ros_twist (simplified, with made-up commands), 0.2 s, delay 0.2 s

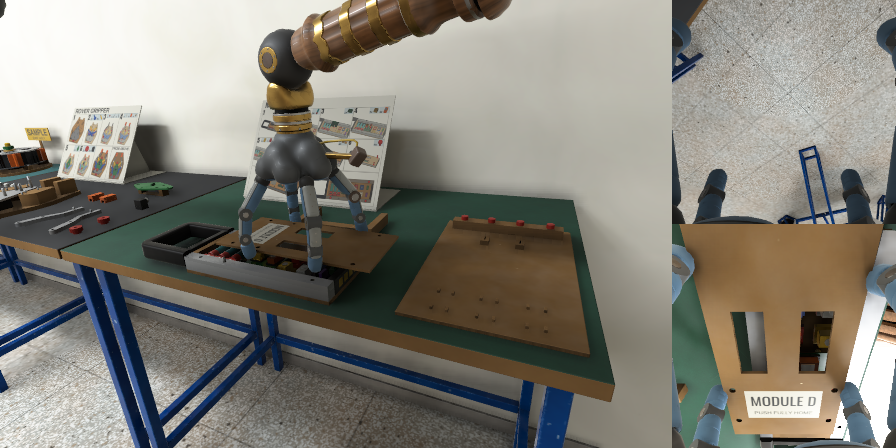R 501 -146 55, 1 0 -100, -68 73 -1, 181, tips 0 -106 180, 95 7 181, 8 95 180, -98 -6 180. L 249 868 216, 0 0 -100, 0 -100 0, 195, tips 0 110 179, 110 0 179, 0 -110 179, -110 0 179. Base. Camera -25 -467 306, 84 41 -35, 42 -91 -6

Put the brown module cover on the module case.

right_twist: {linear: {x: -0.002, y: -0.002, z: 0.002}, angular: {x: -0.01, y: 0.04, z: 0.00}}
right_gripper: {position: 0.166}
right_thumb: {thumb_x: 0.000, thumb_y: 0.000, thumb_z: 0.000}
right_index: {index_x: 0.000, index_y: 0.000, index_z: 0.000}
right_middle: {middle_x: 0.000, middle_y: 0.000, middle_z: 0.000}
right_ring: {ring_x: 0.000, ring_y: 0.000, ring_z: 0.000}
left_twist: {linear: {x: 0.000, y: 0.000, z: 0.000}, angular: {x: 0.00, y: 0.00, z: 0.00}}
left_gripper: {position: 0.195}
left_thumb: {thumb_x: 0.000, thumb_y: 0.000, thumb_z: 0.000}
left_index: {index_x: 0.000, index_y: 0.000, index_z: 0.000}
left_middle: {middle_x: 0.000, middle_y: 0.000, middle_z: 0.000}
left_ring: {ring_x: 0.000, ring_y: 0.000, ring_z: 0.000}
cmd_vel: {linear: {x: 0.000, y: 0.000}, angular: {z: 0.00}}
